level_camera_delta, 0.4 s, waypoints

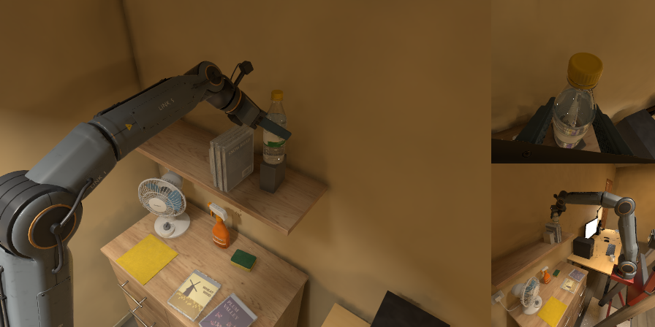R 92 472 770, 70 64 31, 40 0 -92, 61. Camera 1164, 0 61 79, 100 1 0

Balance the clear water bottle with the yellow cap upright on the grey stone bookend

R500500500500500500567
